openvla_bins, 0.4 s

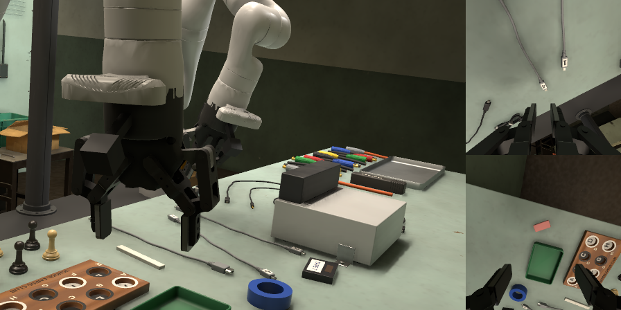R -88 77 549, -3 97 24, -96 -9 25, 85. L -72 25 1098, -41 83 37, -83 -17 -53, 21. Camera 340, 11 -97 -19

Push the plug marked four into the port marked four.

128 128 128 128 128 128 255 118 148 132 173 73 111 62
